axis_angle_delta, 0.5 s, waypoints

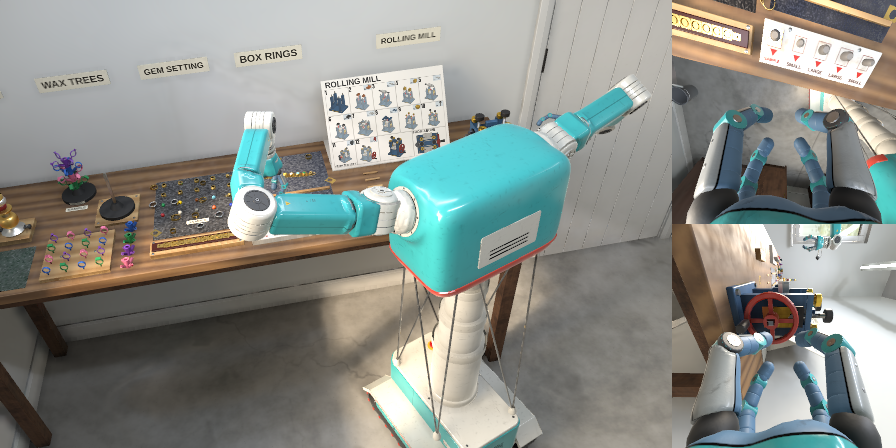R 284 -525 101, 36 93 -2, 67 -24 70, 38, tips 0 -26 123, 26 0 123, 0 25 123, -26 0 123. L 348 433 228, 1 1 -100, 63 -78 0, 38, tips 0 25 123, 25 0 123, 0 -26 123, -26 0 123. Base. Camera -874 874 1252, 66 -34 -67, -50 -86 -5

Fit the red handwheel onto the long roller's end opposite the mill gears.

done
